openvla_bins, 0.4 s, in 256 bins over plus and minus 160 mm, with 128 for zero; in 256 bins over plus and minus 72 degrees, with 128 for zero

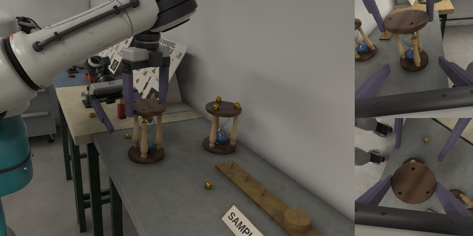R -86 -31 850, -4 92 38, 70 -24 68, 109. L -144 16 937, 52 74 -42, -78 21 -59, 128. Base. Camera 453, 4 -92 -38

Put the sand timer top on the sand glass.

127 140 133 128 128 128 199 128 128 128 128 128 128 255 128 128 128
